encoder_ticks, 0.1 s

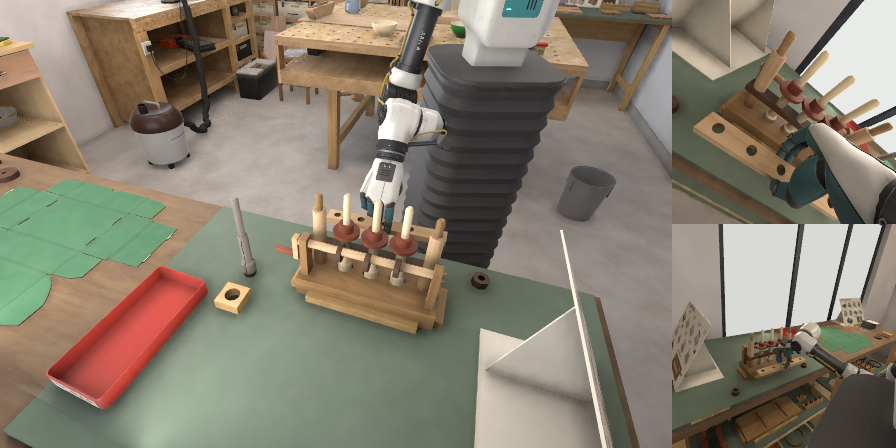R joints 0 14 109 0 -74 23, 440 -325 106, 1 1 -100, 95 -32 0, 27, tips 15 24 124, 24 66 125, 6 67 126, -10 42 56, -22 42 51. Torso joints 447. Base. Camera 1037 -431 607, -76 0 -65, -1 100 1
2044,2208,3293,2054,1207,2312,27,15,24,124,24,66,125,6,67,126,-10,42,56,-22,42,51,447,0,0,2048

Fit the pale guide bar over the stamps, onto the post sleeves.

2074,2228,3353,2075,1118,2314,12,17,42,120,23,58,123,6,59,123,-11,42,56,-21,42,51,447,0,0,2048
